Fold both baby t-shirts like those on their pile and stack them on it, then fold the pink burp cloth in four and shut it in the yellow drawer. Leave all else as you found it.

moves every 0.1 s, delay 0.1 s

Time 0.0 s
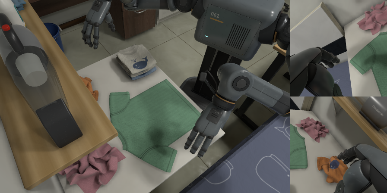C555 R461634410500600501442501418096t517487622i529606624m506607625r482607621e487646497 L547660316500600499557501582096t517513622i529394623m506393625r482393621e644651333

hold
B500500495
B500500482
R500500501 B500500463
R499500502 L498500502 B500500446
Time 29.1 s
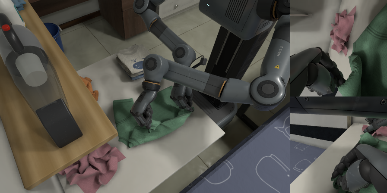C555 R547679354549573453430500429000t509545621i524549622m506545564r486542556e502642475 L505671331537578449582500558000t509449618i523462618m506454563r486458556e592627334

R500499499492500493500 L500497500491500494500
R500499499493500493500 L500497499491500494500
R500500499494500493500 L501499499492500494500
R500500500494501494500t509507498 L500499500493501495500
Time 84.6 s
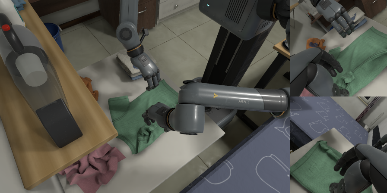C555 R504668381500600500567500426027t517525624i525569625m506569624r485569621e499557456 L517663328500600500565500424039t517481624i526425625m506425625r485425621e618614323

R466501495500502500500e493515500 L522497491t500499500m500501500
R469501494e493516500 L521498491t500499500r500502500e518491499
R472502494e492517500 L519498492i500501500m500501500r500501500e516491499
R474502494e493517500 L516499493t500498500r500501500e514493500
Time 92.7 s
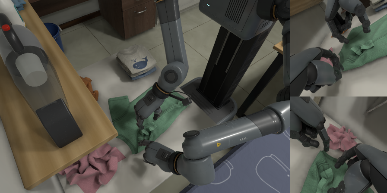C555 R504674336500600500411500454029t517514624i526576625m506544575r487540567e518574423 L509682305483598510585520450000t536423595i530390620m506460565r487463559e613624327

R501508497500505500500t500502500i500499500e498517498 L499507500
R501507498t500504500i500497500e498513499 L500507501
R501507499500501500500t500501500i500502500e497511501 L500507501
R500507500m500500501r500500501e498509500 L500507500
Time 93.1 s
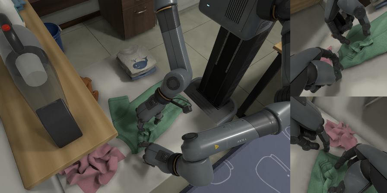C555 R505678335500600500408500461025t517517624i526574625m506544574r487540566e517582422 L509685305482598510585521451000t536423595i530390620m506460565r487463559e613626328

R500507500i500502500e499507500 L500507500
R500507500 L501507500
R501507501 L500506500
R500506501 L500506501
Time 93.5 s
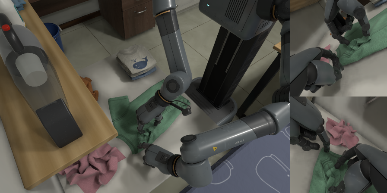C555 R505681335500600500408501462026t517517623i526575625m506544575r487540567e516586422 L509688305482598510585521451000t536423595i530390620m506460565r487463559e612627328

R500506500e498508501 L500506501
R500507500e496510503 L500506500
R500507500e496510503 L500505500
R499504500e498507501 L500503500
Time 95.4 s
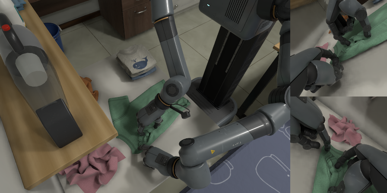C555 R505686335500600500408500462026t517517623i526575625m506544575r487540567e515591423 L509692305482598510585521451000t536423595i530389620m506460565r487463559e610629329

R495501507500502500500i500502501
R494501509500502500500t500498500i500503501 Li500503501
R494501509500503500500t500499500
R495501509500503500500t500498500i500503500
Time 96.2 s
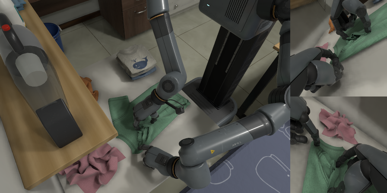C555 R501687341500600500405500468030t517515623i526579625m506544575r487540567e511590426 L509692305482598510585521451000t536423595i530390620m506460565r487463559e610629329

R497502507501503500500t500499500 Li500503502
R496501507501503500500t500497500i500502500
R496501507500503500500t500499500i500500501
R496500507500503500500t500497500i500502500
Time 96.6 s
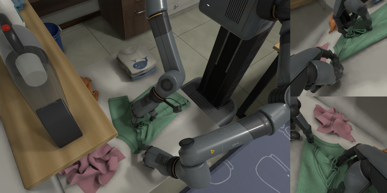C555 R500688344500600500404500472033t517513623i527581625m506544575r487540567e510589427 L509692305482598510585521451000t536423595i530390621m506460565r487463559e610629329

R496501507500503500500t500499500i500500501
R496500506500503500500t500498500i500502500
R497501507500503500500t500499500i500501500
R497500506500503500500t500498500i500502499 Li500503500
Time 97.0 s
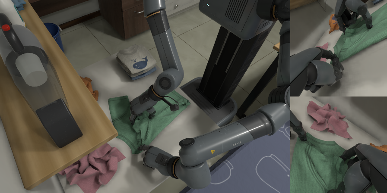C555 R498688348500600500403500477036t517510623i527582626m506544575r487540567e508589429 L509692305481598510585521451000t536423595i530390621m506460565r487463559e610629329

R497500506500503500500t500499500i500501500
R497500505t500498500i500502500
R497500505500502500500t500499500i500501500
R497500505500502500500t500498500i500502500
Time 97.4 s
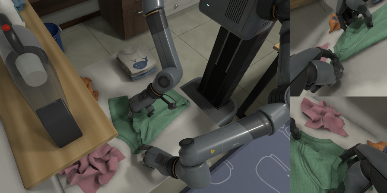C555 R497688350500600500402500480039t517509623i527584625m506544575r487540567e507588430 L509692305482598510585521451000t536423595i530390620m506460565r487463559e610629329

R497500505500502500500i500501500
R498500503501502500500
hold
R500500500500500500500 Li500502502
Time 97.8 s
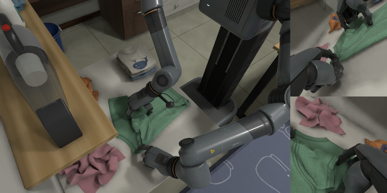C555 R495688352500600500401500484041t516507623i527586625m506544575r487540567e506588431 L509692305482598510585521451000t536423595i530390620m506460565r487463559e610629329

hold
hold
R500498500 L500499500
R500495500500499500500 L501497499500500500500
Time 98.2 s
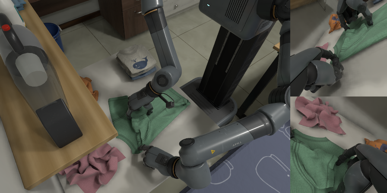C555 R495688352500600500401500484041t516507623i527586625m506544575r487540567e506588431 L509692305481598510585521451000t536423595i530390621m506460565r487463559e610629329

R500492500t501503500i500497500m500500499r500500499 L501494499i500502500
R501490500500498500500t501507500i500493500m500500497r500500497 L501490499
R501489501500498500500t501511500i499489499 L502488499500501501500i500500499
R501489501500498500500t500499500i500501500m500500501r500500501 L502488499501502501500i500498499
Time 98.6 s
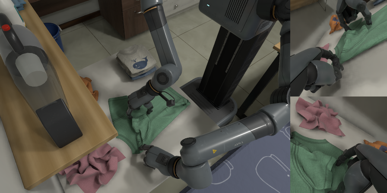C555 R495685352500600500402500482039t517508623i527584625m506544575r487540567e505586432 L509691305481598511585521451000t536423595i529392622m506460565r487463559e611628329

R501489501500497500500 L502489500501501501500
R501489501500497500500t499498500i500503500 L502489501501501501500e504494496
R503491502500497500500t500499500i500501500 L504490502501502501500i500499500
R505492503500496500500i500499500 L506491504501503502500
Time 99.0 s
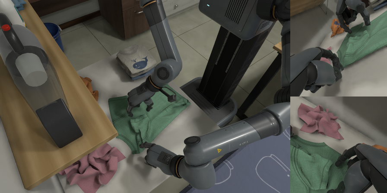C555 R496680353500600500402500478036t517510624i527582625m506544575r487540567e504582434 L510685305480597512583523450000t536423595i529391621m506460565r487463559e613626328

R508493504499496499500t500501500 L510492508501503502500
R513493506499495499500t500501500 L514491512501503501500
R519494509498495499500t500502500i500498500e498488506 L519491518501504501500
R523494511498495499500t500506500i499494500m500500498r500500499 L524492522502505502500
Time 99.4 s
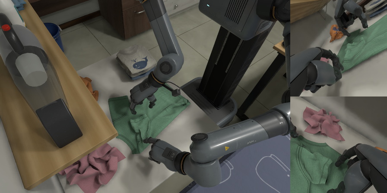C555 R500677354501600499404500472035t517511624i527581625m506544575r487540567e502579436 L514681308478597514580526447000t536423595i530390621m506460565r487463559e619625327

R526494512497494499500t499500500i500499500m500499500r500500499 L528492524502505502500
R528495511497494499500t500505500i500495500m500500499 L529493526502505501500e534492501
R528497511497495499500t500501500i500499500m500500501r500500501 L528495527502505501500e531489501
R527498511497496499500t501502500i500496500 L527497526502505501500
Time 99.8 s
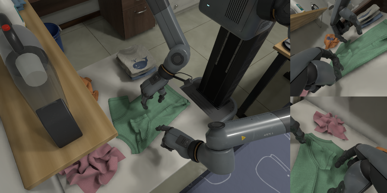C555 R511674359502600495407500464030t517514624i526578625m506543574r487540566e501575439 L525678318477596517576529442000t536423595i530390621m506460565r487463559e633623327

R527499510498497499500t500507499i499492499m500500498r500500498 L525499525502505502500
R527501509498498498500t500501500i500498500m500500501r500500499e503498497 L523502524502506502500
R528503509497499498500t500505499i500495499m500500499 L523505524502506501500
R529504508497499499500t500501500i500501500m500500501r500500502 L524508525502506501500
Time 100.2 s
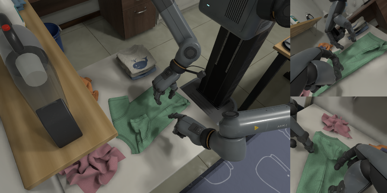C555 R522674363504599491409500459022t517519623i526571625m506544574r487540565e502574439 L536677329476595521570532437000t536423595i530390621m506460565r487463559e644619328

R528505507498499499500i500498500r500500501 L522510525502506502500
R527505506498499498500t500504500i500495500m500500499r500500499 L520512524502506502500
R523506505498499498500t500503500i500499500m500500501r500500501 L517512521502505501500e509500504
R519506504498499499500t500504500i500498500m500501500r500501500 L514513517502504501500e507500503
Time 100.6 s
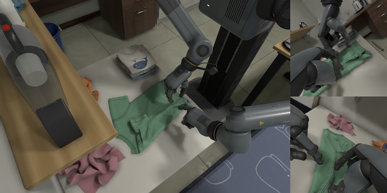C555 R535676366506599487409500458019t517521623i526569625m506544574r487540566e503576436 L546682340475594525564535432000t536423595i530390621m506460565r487463559e652619331

R513507504t500500501i500502500m500500501r500500501 L510513511502503501500
R508507502499499500500t500501500i500497500 L506512507
R504507501t500499500i500501500e504503495 L503511503
R501508500 L501510501
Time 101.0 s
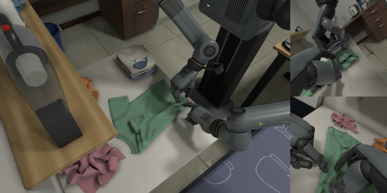C555 R541678367507599485410500457016t517524624i525568625m506544575r487541567e504580434 L550686345475593529560538430000t536423595i530390621m506460565r487463559e654620332

R499509500 L500510500
R500510500 L500510500
R500509500 L499509500
R500509500e497512501 L500508500
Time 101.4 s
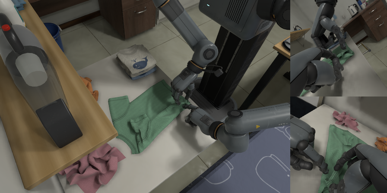C555 R541682367507599484410500457017t517523623i526569625m506544575r487540567e505582432 L551691346476593529560538430000t536423595i530390621m506460565r487463559e654623333

R500509500e496515502 L500507500
R500508500t500501500e495514503 L500507500
R500505500t500505499i500496499m500500498r500500498e497509502 L500505500
Rt500507499i499494499m500500497r500500497e499505501
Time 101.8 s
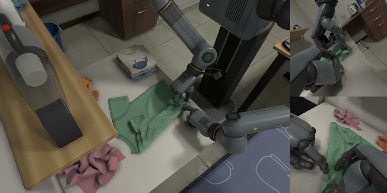C555 R541686367507599485410500457017t517523623i526569625m506544575r487540567e504587433 L551695346476593529560538430000t536423595i530390621m506460565r487463559e653625334

Rt500506499m500500497r500500497
Rm500500497r500500497
Rt500501500i500500501m500500497r500500497 Li500501500
Rt500499501m500500497r500500497
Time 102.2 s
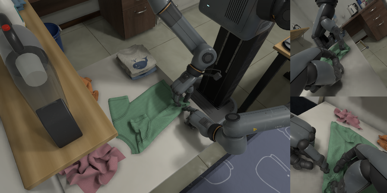C555 R541687367507599485410500457008t517529622i525563624m506544572r487540564e504588433 L551696346476593529560538430000t536423595i530389620m506460565r487463559e653625334

R499500501r500501499
R498500502t500500501m500500501
R497501503501500500500r500500502 Li500501501
R497501504502499501500m500500502
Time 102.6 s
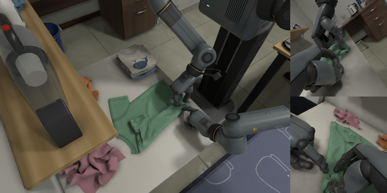C555 R541687367507599484410500457009t517529623i525564625m506544569r487541561e503588433 L551696346476593529560538430000t536423595i530390620m506460565r487463559e653625334

R497501505502499501500t500501500i500499500m500500502r500500502
R496500505502499501500m500500502r500500502 Li500502500
R496501506502499501500m500500502
R496501506502499501500
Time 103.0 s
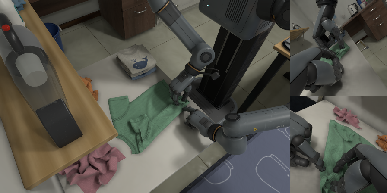C555 R539687369506599487410500456007t517530624i525563625m506544572r487541564e503588434 L551695346476593529560538430000t536423595i530390621m506460565r487463559e653625334

R495501506502499501500r500500501
R495501506502499501500
R495501506502498501500m500500501 Li500499500
R495500506502498501500
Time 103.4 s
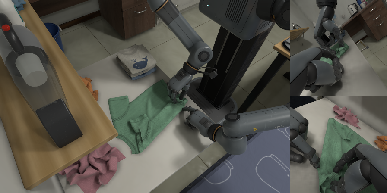C555 R537688372505599490411500454007t517530624i525563625m506544573r487541565e502587435 L551696346476593529560538430000t536423595i529391621m506460565r487463559e653625334

R495500505502498501500e500495501
R496501505e501495500
R496501506501499501500
R496501506502499501500
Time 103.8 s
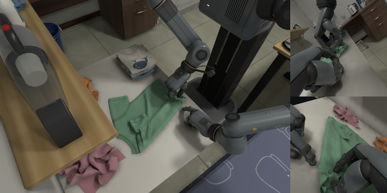C555 R535688374504600493412500452007t517530624i525563625m506544574r487541565e501585436 L551696346476593529560538430000t536423595i530390620m506460565r487463559e653625334

R495501505502498500500
R496501504501498500500
R497501504
hold
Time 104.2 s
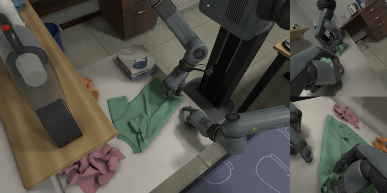C555 R534688377503600495414500450007t517530624i525563624m506544574r487541565e500583438 L551696346476593529560538430000t536423595i530390620m506460565r487463559e653625334

R499501501
hold
hold
R500498500501500501500 L500497500
R500494500501499501500t500499500i500501500r500500501 L500493500
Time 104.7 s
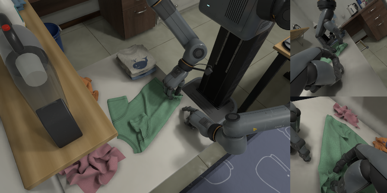C555 R533688377503600495414500449007t517530624i525562624m506544574r487541565e500583438 L551696346476593529560538430000t536423595i530390620m506460565r487463559e653625334

R500491500502499501500t500495500i501505500m500500501 L500491500499500499500
R500490500502498501500t499497500i500503500 L499490501
R501489500502498501500t500494500i501506500r500500501 L499488501
R500488500501497501500t500497500i500503500 L500487500499500499500
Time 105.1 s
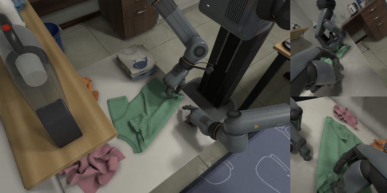C555 R533685377501600498415500448012t517527624i525566624m506544574r487541566e500581438 L551692346476593528561536429000t536423595i530390620m506460565r487463559e653623333

R500487500501496501500t500496500i500504500 L500488500
R500487500501496501500e501486503 L500488501499501499500
R499488500501495500500t500497500i500503500 L500488501499501499500
R498489501501493500500t500497500 L500488500498500499500
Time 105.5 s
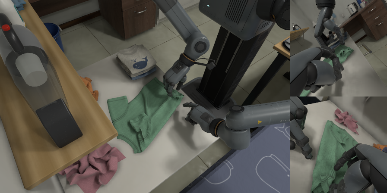C555 R533679377500600499417500444018t517523624i526570625m506544575r487541567e500576440 L551687346478594527561535428000t536423595i530390620m506460565r487463559e654619332

R494489501500492500500t500497500i500503500 L500488499
R490489503500491500500t500497500 L500488499498500499500
R485489504500489500500i500502500 L501488498498500498500
R481489505500488500500t500497500i500502500 L501488497498500498500
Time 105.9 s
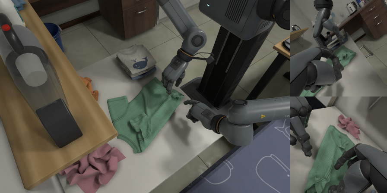C555 R531675378500600500425500434023t517519624i526574625m506544575r487541567e498571445 L551682345479595524561532428000t536423595i530390620m506460565r487463559e655615331

R477490507500486500500i500502500e491486530 L501488496499500498500e499487497
R473490508500485500500t500497500i500503500e491486534 L501489496498500498500
R469490508499484499500e491488538 L501490495498500498500
R466492509500483499500t500498500i500502500e491492541 L501490495498500498500
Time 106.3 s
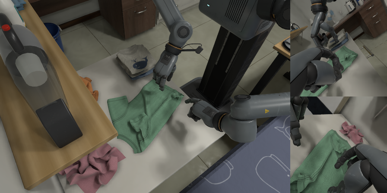C555 R522671380499600500437500422027t517517624i526576625m506544575r487541567e494565458 L551677344481596522562529427000t536423595i530390620m506460565r487463559e655610330

R464492510500482500500t500497500i500502500e491500543 L502491494498500498500
R463493510499481500500i500502500e492506543 L502492494498500498500
R462494510499481500500t500497500i500503500e494507540 L502493494498500498500
R462496510500482500500e499500527 L502494493498500498500
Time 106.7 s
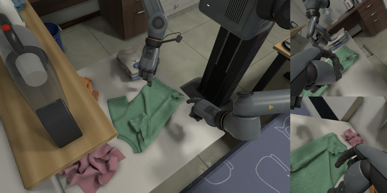C555 R508667384500600500460500408031t516514624i526578625m506544575r487541567e491564476 L552673341484597519563524426000t536423595i530390620m506460565r487463559e655606329

R463496509500483500500t500497500i500503500 L502495493498500499500
R465497508500483500500 L502496494498500499500
R468498508500484500500t500498500i500502500 L502497495498500498500
R471498508500486500500t500498500i500502500 L501497495
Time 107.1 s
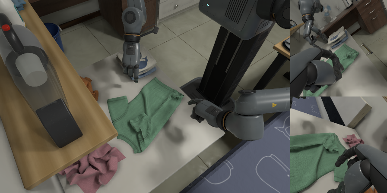C555 R490665389500600500489500401036t516511624i527582625m506544575r487541567e491561483 L553670338487598515564520425000t536423595i530390620m506460565r487463559e655604329

R474498507500488500500 L501498495499500499500
R479498505500490500500e500500495 L501498496499500499500
R488499503500494500500e497506501
R496501503
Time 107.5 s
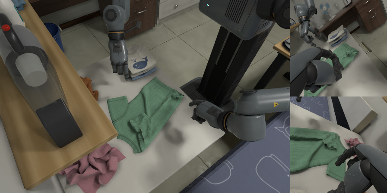C555 R478664392500600499508499400038t516509624i527584625m506544575r487541567e493558480 L554669336489598514564518425000t536423595i530390620m506460565r487463559e655603329

hold
hold
hold
hold
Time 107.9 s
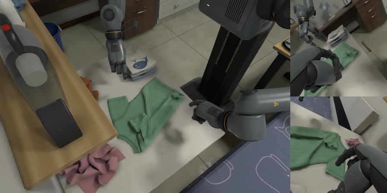C555 R477664392500600500510500400038t516509624i527584625m506544575r487541567e493559480 L554669336489598514564518425000t536423595i530390620m506460565r487463559e655603329

L500500500t500501502m500500501
Lt498515515i500501501m500501512r500501505
R500500500 Lt493545529i500503502m500489540r501500529
Lt487568527i500503502m500458555r499478554
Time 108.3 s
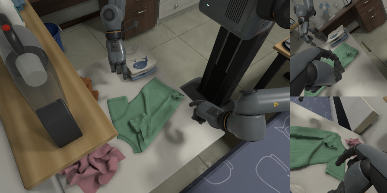C555 R477664392500600500510500400038t516509624i527584625m506544575r487541567e493559480 L554669336489598514564518425000t535431604i529390621m506461573r487464563e655603329

Lt486569512i499506503m500436543r496443554
Lt488547499i500504502m500447518r495433530
Lt493525495i500501500r496459507
Lm500489499
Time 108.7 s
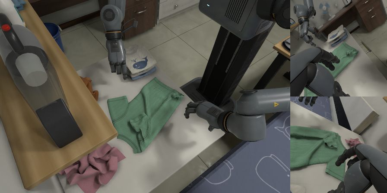C555 R477664392500600500510500400038t516509624i527584625m506544575r487541567e493559480 L554669336489598514564518425092t519506624i529396624m506400625r483406623e655603329

Lr499491498
Li500499500
Rt510505501i501507500m500500504
Rt539525496i502519497m500506524r500498512
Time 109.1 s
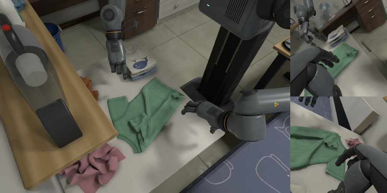C555 R477664392500600500510500400039t517509624i527584625m506544575r487541567e493559480 L554669336489598514564518425096t517512622i529394623m506393625r482394621e655603329

Rt554549482i505545483m500543548r499516540
Rt542567464i505548475m500595530r495563550
Rt505569455i503530481m500599499r491601516
Rt487547468i501511491m500563477r492583488
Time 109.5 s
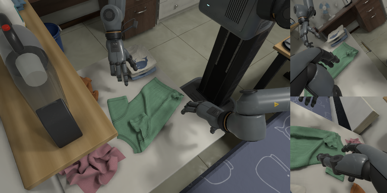C555 R477664392500600500509500400040t578567598i532633606m506613625r485579620e493559480 L554669336489598514564518425096t517512622i529394623m506393624r482393621e655603329

Rt486521486i501507493m500513491r497532486
Rt490506498i500502498m500497502r499505495
Rt494496508i499493506m500459518r502482512
Rt490488514i497479517m500412499r506433512
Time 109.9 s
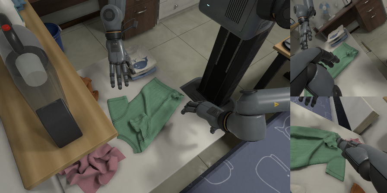C555 R477664392500600500510500400024t561600576i533640599m506642614r479636605e493559480 L554669336489598514564518425096t517512622i529394623m506393624r482393621e655603329

Rt483482516i497474518m500405460r508405477
Rt480484511i498481512m500443439r505427444
Rt486488507m500484456
Rt493495501i499495503r500497477
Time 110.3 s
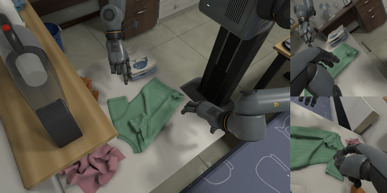C555 R477664392500600500510500400000t544584593i530615618m506541582r487540586e493559480 L554669336489598514564518425096t517512622i529394623m506393624r482393621e655603329

Rt497496502m500500495r500500494
Rt497498501r500501496
Rt498499500
R499499501 L497500501499501500500t500499500i500501500m500502500r500501500
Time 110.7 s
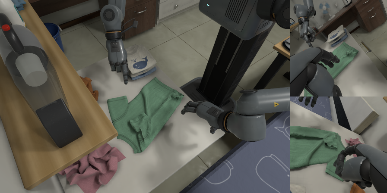C555 R477664392500600500510500400000t536577595i530610621m506540565r487537561e493559480 L554669336489598514564518425096t517512622i529394623m506393624r482393621e655603329

R498498503r500500499 L490499503
R497498505500499500500 L484498505499501499500t500498501i500502501m500503500r500503500
R496498506 L481498506498501498500
R495497506500499500500 L480499506t499497501i500503501m500503500r500503500
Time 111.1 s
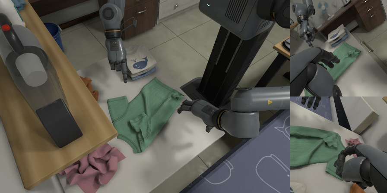C555 R476664394500600500510500401000t535578594i530610621m506540565r487538559e493559481 L549669337490599512563516424096t517511622i529395624m506395624r482396621e652606328

R496497506500498500500e500501506 L480499507498501499500
R496497506e499502507 L479499507498501499500i500503500m500503500r500503500
R496497506e499502507 L478499507498501499500t500495501i500502500m500501500
R496497506500499500500e500501506 L478499508498501499500t500491502i500504501m500502500r500504500
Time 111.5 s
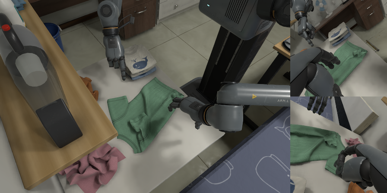C555 R475663396500600500512500401000t535578594i530610621m506540565r487537559e493559484 L541669340492599510562513423094t517509623i529399625m506398624r482398621e644611326

R495497507500498500500e500501506 L477499508498501499500t500498500i500501500m500501500
R494497508e500501506 L476499508498501499500t500497500i500502500m500502500r500504500
R495497508500498499500e500501506 L476499509499502499500t500502499i500500499m500502500r500502500
R495497508e500501506 L476499510499502499500t500497500i500504500m500505500r500504500
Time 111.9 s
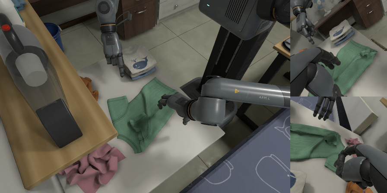C555 R472661399500600499514500401000t535578594i530610621m506540565r487537559e493559487 L531668343495600507561509422086t517503624i528402625m506400624r483402621e634615324

R494497507500499500500e500501507 L475499510498502500500i500505500m500505500
R494497508501498500500e500502507 L474500510498502500500t500496500i499505500m500505500r500505500
R495497508e500502506 L474500511498502499500t500497500i500504500m500505500
R494498508500498500500e500502507 L473500511t500497500i500505500m500505500r500505500
